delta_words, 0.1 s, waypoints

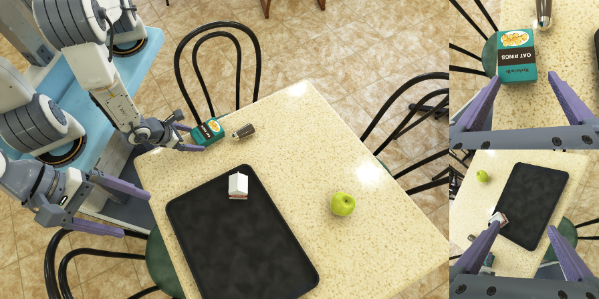R -211 510 122, 59 80 -8, -61 38 -70, 80. L -146 784 434, 49 82 31, 54 0 -84, 80. Camera 1569, -5 89 45, 100 6 0

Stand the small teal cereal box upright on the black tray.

R right 0 L right 26 down 23 away 19 tipaway 0
